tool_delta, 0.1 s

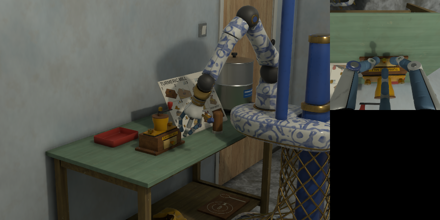R 92 648 2043, -32 92 21, -88 -22 -41, 26, tips 0 -23 147, 19 11 147, -17 10 147. Base. Camera 750, 0 26 97, 100 0 0

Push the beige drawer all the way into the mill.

R500499521500495499490t500506500i495498500m505497500 B500500500
